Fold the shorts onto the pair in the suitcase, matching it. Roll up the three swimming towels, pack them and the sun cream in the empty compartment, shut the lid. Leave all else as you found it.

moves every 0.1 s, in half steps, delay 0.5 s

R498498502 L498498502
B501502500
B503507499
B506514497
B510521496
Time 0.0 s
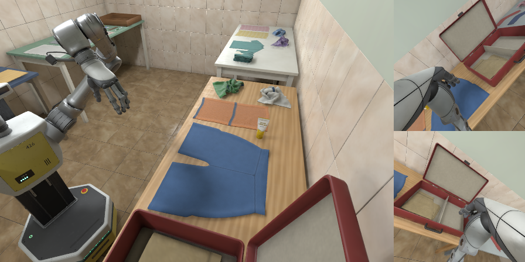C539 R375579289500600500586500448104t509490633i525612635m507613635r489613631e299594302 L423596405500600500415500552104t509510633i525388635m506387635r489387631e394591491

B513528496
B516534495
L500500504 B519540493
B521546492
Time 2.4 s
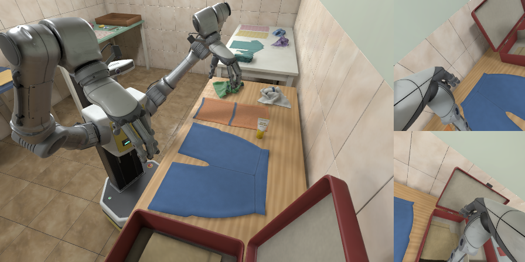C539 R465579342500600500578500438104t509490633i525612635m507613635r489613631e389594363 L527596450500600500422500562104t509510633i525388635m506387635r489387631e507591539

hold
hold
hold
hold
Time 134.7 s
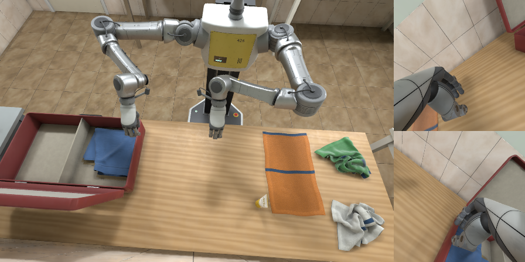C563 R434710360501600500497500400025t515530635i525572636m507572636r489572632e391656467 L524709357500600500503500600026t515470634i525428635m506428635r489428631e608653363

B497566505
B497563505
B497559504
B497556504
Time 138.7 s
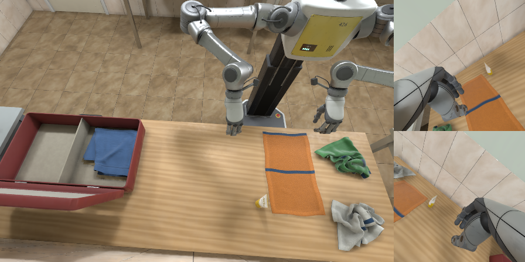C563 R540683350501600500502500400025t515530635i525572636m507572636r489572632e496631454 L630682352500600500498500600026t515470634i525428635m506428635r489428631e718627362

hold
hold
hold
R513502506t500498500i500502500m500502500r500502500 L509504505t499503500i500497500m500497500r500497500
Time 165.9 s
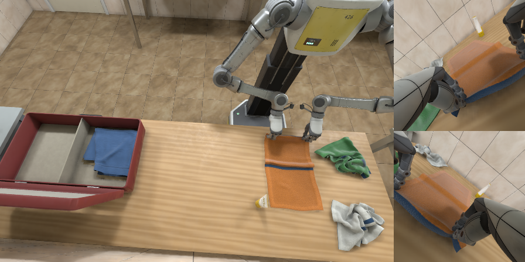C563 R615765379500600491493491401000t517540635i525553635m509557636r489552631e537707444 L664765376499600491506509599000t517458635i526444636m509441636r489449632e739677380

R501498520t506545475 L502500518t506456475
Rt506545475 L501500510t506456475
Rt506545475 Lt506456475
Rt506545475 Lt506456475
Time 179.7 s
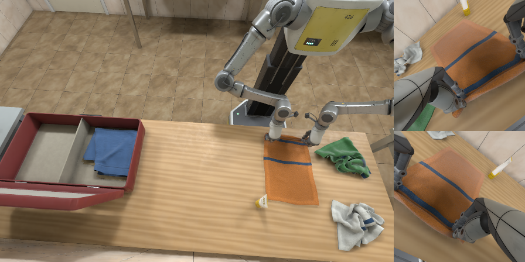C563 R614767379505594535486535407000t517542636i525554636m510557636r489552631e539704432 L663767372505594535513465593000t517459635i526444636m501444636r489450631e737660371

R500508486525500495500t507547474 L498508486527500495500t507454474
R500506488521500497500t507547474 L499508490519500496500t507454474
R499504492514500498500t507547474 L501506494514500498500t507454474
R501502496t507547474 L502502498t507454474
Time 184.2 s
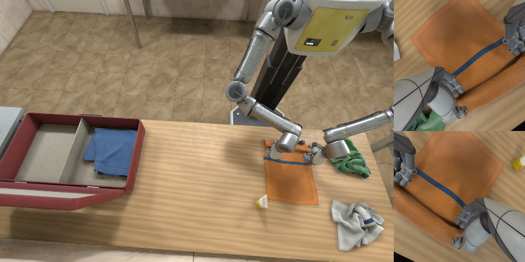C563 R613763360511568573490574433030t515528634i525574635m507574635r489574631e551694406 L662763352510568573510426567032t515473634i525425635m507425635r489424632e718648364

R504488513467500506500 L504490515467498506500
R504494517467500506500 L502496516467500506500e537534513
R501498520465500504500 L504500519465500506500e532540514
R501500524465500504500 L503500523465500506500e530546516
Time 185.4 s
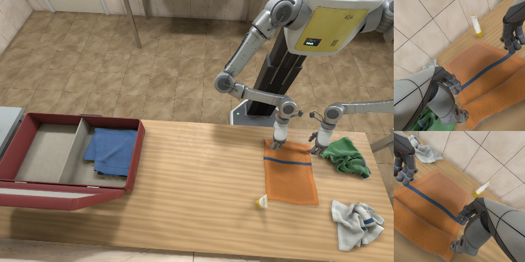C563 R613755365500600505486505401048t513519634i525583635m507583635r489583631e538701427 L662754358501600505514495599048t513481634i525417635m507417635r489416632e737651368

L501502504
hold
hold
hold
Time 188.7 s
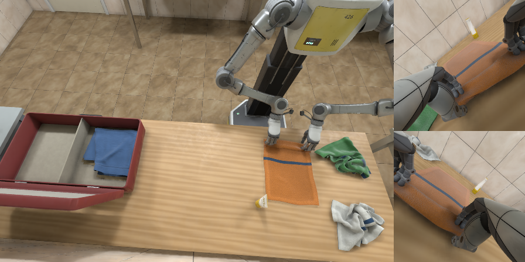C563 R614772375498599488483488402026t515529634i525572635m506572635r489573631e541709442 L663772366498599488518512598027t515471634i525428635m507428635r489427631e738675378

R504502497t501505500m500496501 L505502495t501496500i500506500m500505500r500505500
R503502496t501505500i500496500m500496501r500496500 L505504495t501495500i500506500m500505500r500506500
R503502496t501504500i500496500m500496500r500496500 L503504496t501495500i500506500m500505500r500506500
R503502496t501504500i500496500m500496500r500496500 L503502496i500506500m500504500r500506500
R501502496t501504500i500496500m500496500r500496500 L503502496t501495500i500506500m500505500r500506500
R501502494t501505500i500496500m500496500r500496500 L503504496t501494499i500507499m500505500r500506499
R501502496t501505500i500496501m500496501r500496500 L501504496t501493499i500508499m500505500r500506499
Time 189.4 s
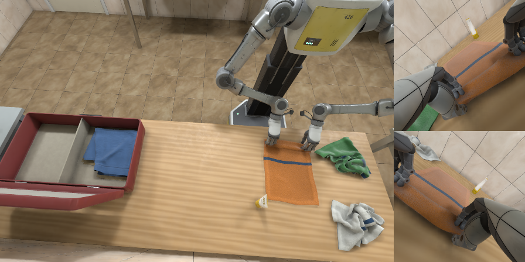C563 R614772374497599488483488402021t516532634i525570635m506570635r489571631e541710442 L663772366498599488518512598022t515469635i525431636m507430635r489430632e738675378

R500502498t501506500i500496501m500496501r500496500 L501504496t501497499i499508499m500505500r500506500
Rt501507499i500495500m500496500r500496500 Li499502499m500506500r500505500
Rt501503499i500493499m500494500r500496500 Lm500506500r500505500
Ri500492499r500495500 Lm500507499r500505499
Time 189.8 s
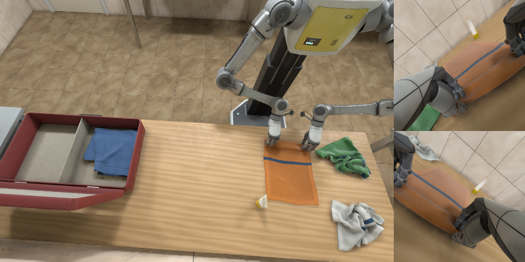C563 R614772373498599488483488402011t516537635i525564635m506564635r489565631e541709441 L663772364498599488518512598013t516465635i525437636m507436635r489437632e738675378

Ri500492499m500494500r500495500 Lt501488497i499508498m499503498
Rt501511497i499494498m500496498r500495500 Lt503471490i497516494m499507495
Rt503529490i496487494m500492496r500495500 Lt506458480i495524489m499511493
Rt506543479i494479489m499488492 Lt506457478i495522488m499513493r500501500
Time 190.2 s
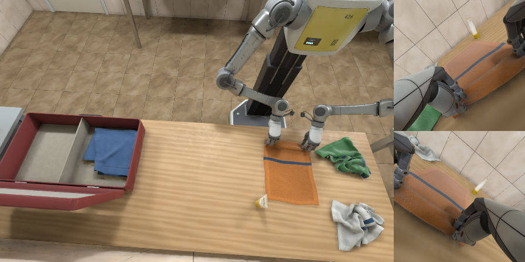C563 R614772372498599488483488402006t516538636i525561636m506560636r489561631e541709440 L663772363498599488518512598009t516466635i525442637m507440636r489443632e738674378

Rt507546475i494476487m499487493 Lt506458478i495522488
Rt506545475i495475487m499487493 Lt506459478m499514493
Rt506544476 Lt506458478i495523488m499515493
R501502506t506544476i494475487 L503502506502498500500t506458478
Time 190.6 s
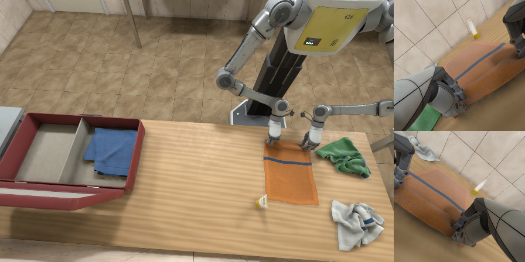C563 R614772372498599488483488402003t516537635i526555636m506557637r489555631e541709440 L662772363498599488518512598006t516465635i525444636m507443636r489448631e738674378

R500500514504498501500t506544476m499487493 L502500514t506458478i494524488
R499496524506496499500t506544476i494474487 L503498527504498499500t506458478
R500490534508494499500t506543476 L501494538506496499500t506459478i494525487e498502502
R499486540508492499500t506544476 L500488548508494499500t506459478m503512494e496504501
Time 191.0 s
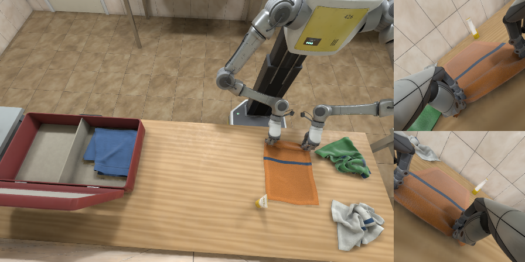C563 R614772372498599488483488402000t517541635i525556636m507556635r489551631e541709440 L663772363498599488518512598001t517461634i524446635m507442635r489448631e738674378

R499484540510492499500t506544475 L499486552510492499500t506459478e498506502
R498484528514492498500t506544475 L500486544510492499500t505460478
R498486514516494498500t506544475 L500488532508494497500t505460478
R502490502516496498500t506544475e493482473 L500490516512494498500t505460478
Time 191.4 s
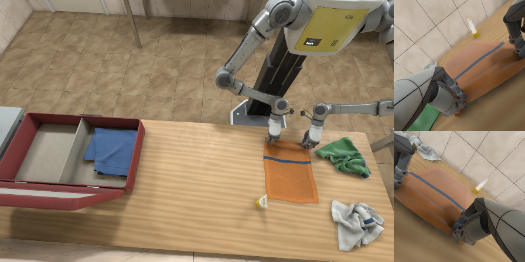C563 R614771375498600491484491402000t517542635i525556636m509556635r489551631e540709442 L663771367498600490516510598000t517459634i525446636m502446634r489450631e739675378

R503492494518498498500t506544475 L499490504516496498500t505460478
R499492490520500499500t506544475 L501492496518498498500t505460478
R500490488520500499500t506544475 L501492492520500499500t505460478
R500492488518500498500t506544475 L502490488520500499500t505460478e501462480
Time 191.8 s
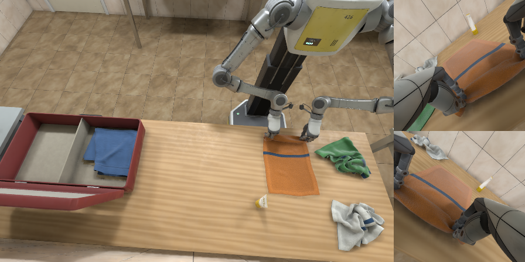C563 R614768383500600500490500400000t517542635i525555636m509556635r489551631e536707443 L663768377499600497511503599000t517458634i525445636m502447634r489452630e739676379

R500492486518500498500t506544475 L500492486521500497500t505460478
R498494484520500499500t506544475 L498492484523500497500t505460478
R498494482520500499500t506544475 L498492482522500499500t505460478
R500494482520500499500t506544475 L500494482520500499500t505460478
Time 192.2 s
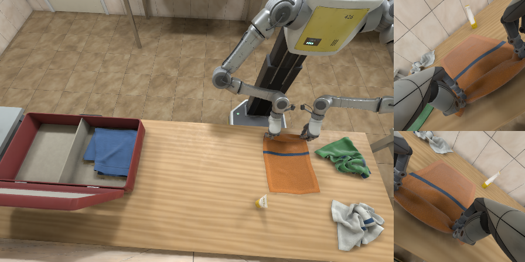C563 R614766382501599515491515401000t517542635i525555636m509556635r489551631e535703437 L663767378501600510508490599000t517458634i525445636m502447634r489452630e739673378

R500496482518500498500t506544475 L501496480520500499500t505460478
R498496482518500498500t506544475 L501496480520500499500t505460478
R498496482520500499500t506544475e509480463 L499496480520500499500t505460478e480464483
R500498484520500499500t506544475e511482463 L498498482521500497500t505460478
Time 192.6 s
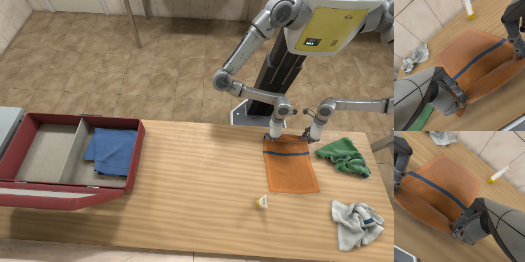C563 R613765379502596529492530405000t517542635i525555636m509556635r489551631e535701430 L662765375502597526508474596000t517458634i525445636m502448634r489452630e739666374

R500500484518500498500t506544475e512486467 L498498482521500497500t505460478
R498502484518500498500t506544475 L498500484520500499500t505460478
R498502484518500498500t506544475 L500500484520500499500t505460478
R498504482518500498500t506544475 L500502482520502499500t505460478
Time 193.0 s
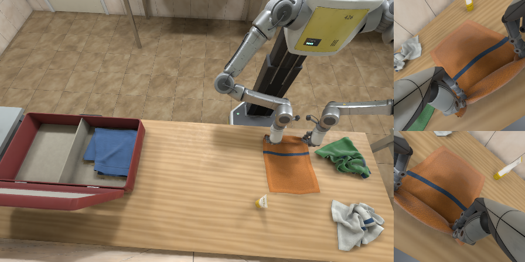C563 R613764375504590543492544410000t517542635i525555636m509556635r489551631e537698423 L662765371503591541508459591000t517458634i525445636m502448634r489452630e738659371

R500504482518500498500t506544475 L501506480520502499500t505460478
R500506482518500498500t506544475 L499508480521500497500t505460478
R498508482518500498500t506544475 L498508482519500496500t505460478
R498508484518500498500t506544475 L500506484516500498500t505460478
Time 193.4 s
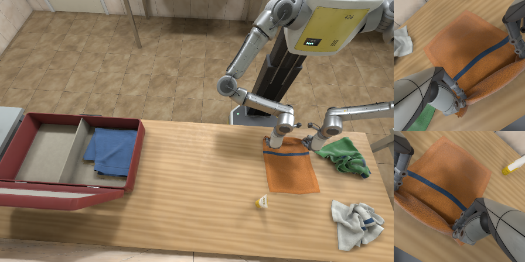C563 R613765371505582557493557418000t517542635i525555636m509556635r489551631e540695416 L662765368504583555507445583000t517458634i525445636m502448634r489452630e732653367

R498506488514500500500t506544475 L500506486514500498500t505460478
R501504490510500499500t506544475 L499506490512500498500t505460478
R501502494506500499500t506544475 L501504494508500499500t505460478
R500500498504500501500t506544475 L500502498504500501500t505460478
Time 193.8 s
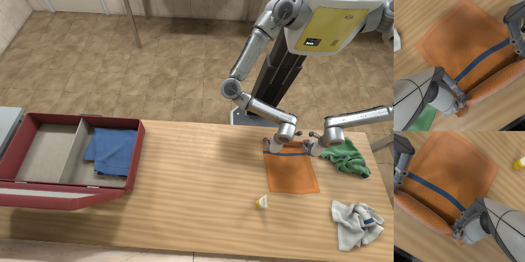C563 R613766368506573568494569427000t517542635i525555636m509556635r489551631e544693410 L662766363506573568506432573000t517458634i525445636m502448633r489452630e726651366

Rt506544475 Lt505460478
Rt506544475 Lt505460477
Rt506544475 Lt505460477
R500500502t506544475 Lt505460477
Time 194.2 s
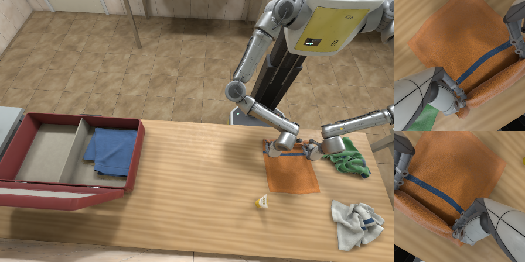C563 R613767365507565576494576435000t517542635i525555636m509556635r489551631e549692406 L661767360506565575506424565000t517458634i525445636m502448633r489452630e721654365

R500500500t505540479i494478489m497489494r500502500 Lt505464481i494523489m503508496r500495501
R500498500t502521491i497493496m497499498r500509501 L502496500t501482492i497508496m503499499r500492501
R500494500t499498498i499511500m498510500r500514501 L500494498t499503499i499491499m503487502r500482501
R500494498t498489499i500513499m499514500r500518501 L500494498t498511501i500484501m502482502r500482501
R501494496t498486500i500514499m500514500r500511499 L500494498t498514501i500484499m502483501r500488500
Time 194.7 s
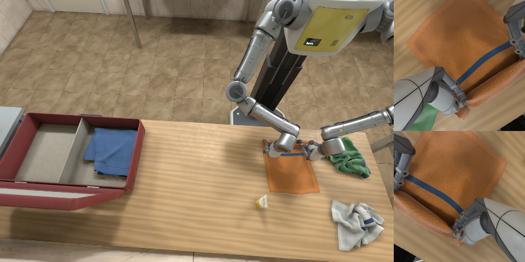C563 R613767364506564576494577436000t517542635i525555636m509556635r489551631e550692405 L661768360506565576506424564000t517458634i525445636m502448633r489452630e721655366

R500494498i500509499m500508500r500506499 L500494498i500490499r500494500
R500494498t499496500i500503500m500502500 L500494498t499504500i500498499m500498500
R500494498t500500501r500501500 Lt500500501i500502500
Ri500498501 L500496500t500499500r500499500
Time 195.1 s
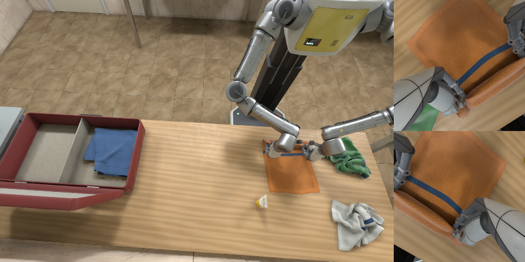C563 R612767364506564576494577436003t517542633i525562636m507561635r489562632e550692405 L661767360506565576506424564002t517458633i525439636m505440634r489439631e721654366

Rt500501500 Lm500501500
Ri500499500 L502498502
hold
hold
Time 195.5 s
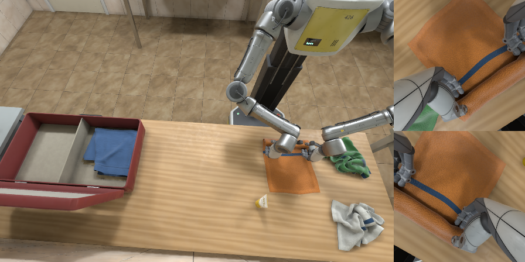C563 R612766363506564576494577436026t515530634i525572635m507572635r489571631e550691404 L661766359506565576506424564027t515470634i525428635m507428635r489429631e721654365

R501488494496500499500t499496500i500504500m500503500r500504500 L501488494498500500500t499504500i500496500m500496500r500496500
R500478484494500501500t499493500i500508500m500507500r500508500 L498478484494500499500t499507500i500492500m500493500r500493500e495482495
R499470480490500501500t498490500i500510500m500510500r500510500 L498472482490500501500t498510500i500490500m500490500r500490500e501472494
R498468484486500500500t499491500i500509500m500509500r500509500 L500468484486500502500t499509500i500491500m500491500r500491500e507468493
R499468494477500503500 L501466492476500501500
R499468504469500504500 L502468502467500502500m500498500
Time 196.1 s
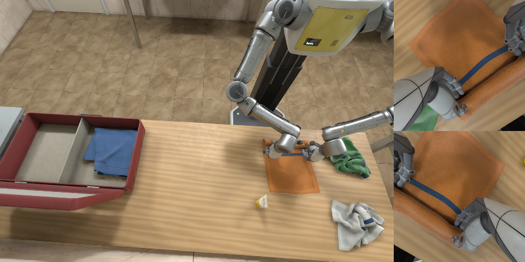C563 R612766363506564576494577436024t515531634i525570635m507571635r489571631e550691404 L661766359506565576506424564024t515469634i525430635m507429635r488429631e721654365

R503472510466500502500 L502472512467500504500
R502478512466500502500 L502478516467500504500
R502484514467500504500 L502484514467500504500
R502490514467500504500 L502490514467500504500
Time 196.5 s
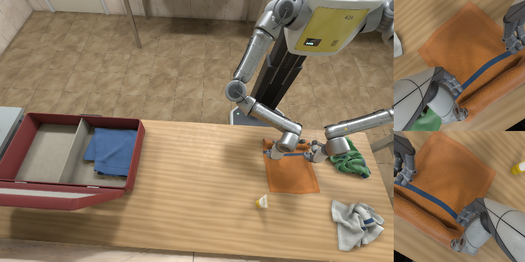C563 R612761358506570571494572430043t514521634i525580635m507581635r489581631e548689403 L661761354506570571506429570043t514479634i525419635m507419635r488419631e722647364

R502494516465500504500e482512532 L504496517465500504500e527528512
R504496519465500504500 L504498519465500504500
R503500525466500502500 L503500525467500504500
R502502529467500502500 L502502529467500504500
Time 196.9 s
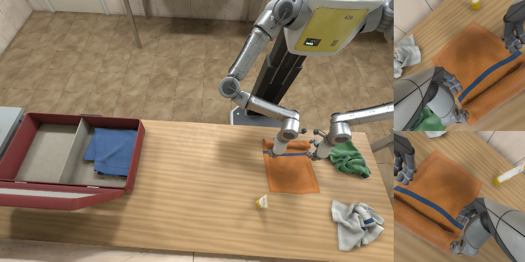C563 R612755359504586551492551415048t513518634i525583635m507583635r489583631e541689409 L661755355505586551507449585048t513481634i525417635m507417635r488416631e729641364

R502502533467500504500 L504502531465500504500e506548515
R504502533465500504500 L504504533466498502500
R504504533469500502500 L504504531469498502500
R502504531475500503500 L505504527476500501500
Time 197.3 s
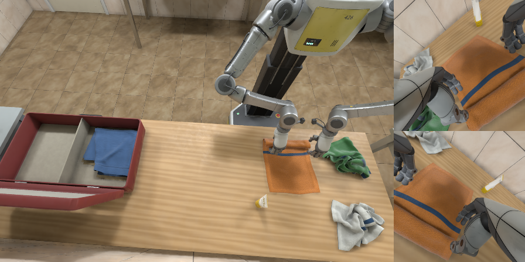C563 R612754360502595530491530405048t513518634i525583635m507583635r489584631e536692417 L661754356503595530508470595048t513482634i525417635m507417635r488416631e735646367

R503504523482500502500 L503504523482500500500
R502504516488498500500 L502504516488500500500
R501502508494498501500 L501502508
L501502504498500500500
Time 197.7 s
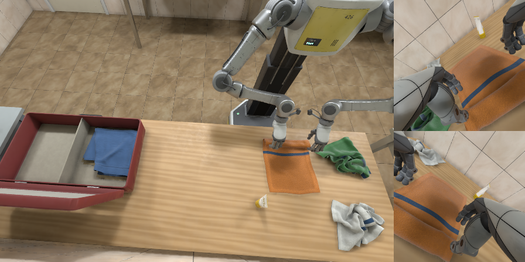C563 R613754366500600502491502400048t513518634i525583635m507583635r489584631e534698428 L661754362500600502509498600048t513482634i525417635m507417635r488416631e737657370

hold
L502498500
hold
hold
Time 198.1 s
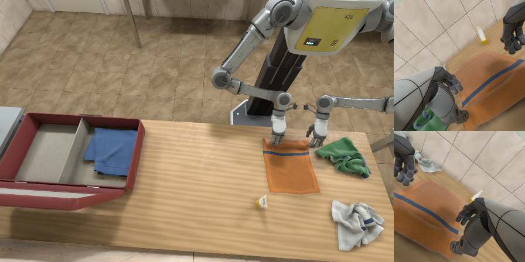C563 R613754370499599488491488401048t513518634i525583635m507583635r489584631e534702435 L662754366499599488508512599048t513482634i525417635m507417635r488416631e737665373

R501502504t501504500i500496500m500497500r500497500 L501502504t501496500i500503500m500504500r500504500
R501506506t501506500i500495500m500496500r500495500 L501506508t501494500i500505500m500505500r500505500
R501508510i500495500m500496500r500495500e498498498 L501508510i500505500m500505500r500505500e492506499
R500512512t501504500i500496500m500496500r500495500 L500512512t501496500i500505500m500504500r500505500
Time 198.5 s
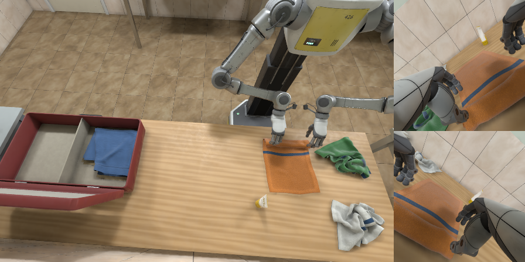C563 R613755370499599486492486401048t513518634i525583635m507583635r489584631e534702436 L662755366499599486508514599048t513482634i525417635m507417635r488416631e737665373

R498516512t500499500i500499500m500501500 L500516514t500496500i500502500m500501500
R500518514502500500500t500509499i499495499m500498500 L500520516502498500500t501485497i499508499m500504499
R500520512t500500501i500499500m500499500 L500522516t500499500i500501500m500501500
R501522510500498500500t500503500i500498500m500499500 L500520512t500494499i500504500m500503500
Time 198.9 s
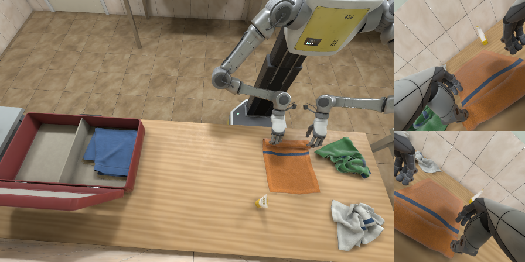C563 R613755370499599486492486401042t514521634i525580635m507581635r489581631e534702436 L662756366499599486508514599043t514478634i525419635m507420635r488419631e737666373

R501522510500498500500t501512497i500493499m500496499 L501520510t499507501i501497500m500499500e492510503
R501522508t500499499i500501500m500498500 L501522508i500498500e491512505
R499522506502500500500t499496500 L501522506502498500500m500499500e499520510
R499520504 L501522504e506524515
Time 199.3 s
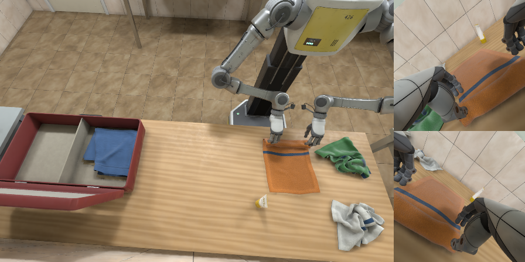C563 R613759373499599487492487401036t514525634i525576635m507579635r489576631e534703438 L662759369499599487508513599031t515471634i525425635m507424635r488424631e735669374

R500522502 L502522502e508526517
R502522500 L502522502e506524517
R502518500 L500520502e502520512
R502514502 L500516502
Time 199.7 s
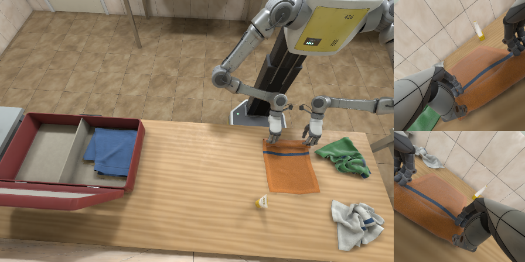C563 R613764374499599487493487401024t516533633i525571635m507576634r489576631e534704440 L662764371499599487508513599028t515470633i525426635m507425635r489424631e734673376

R500512502 L502512502
R500508502 L502508502
R500506502m500500501
L500506502m500500501
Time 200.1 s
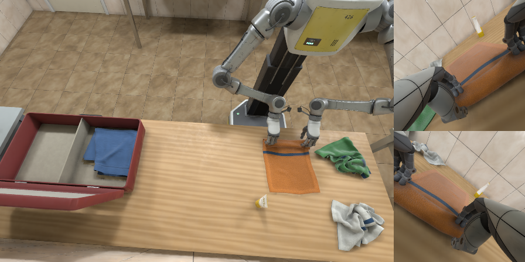C563 R613769375498599488493488401033t515526634i525575635m507575635r489576631e535705440 L662769371499599488507512599033t515474634i525425635m507425635r488424631e736678379

hold
Ri500500501 Li501500501
Rm500499501r500498500 Lt500499501m500501501r500502500
R500504500t501504500i500496500m500496500r500495500 L502504498t501496500i500504500m500504500r500505500
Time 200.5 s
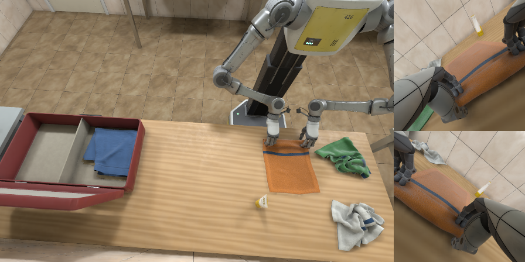C563 R613772375499599487493487401033t515526634i525575635m507575635r489576631e536706441 L662772371499599487507513599033t515474634i525425635m507425635r488424631e736680380

R501504496i500494500m500495500 L501504496i500505500m500505500r500505500
R501504496m500495500r500495500 L501506496t501495500i500505500m500505500r500505500
R500504498t500503500i500495500m500496500r500495500 L501504496i500505500m500504500r500505500
R500502498i500494500m500496501r500495500 L500504498t501497500i500505500m500504500r500505500
R499502496t500503501m500496501r500495500 L500504498t501496500i500505500m500504500r500506500
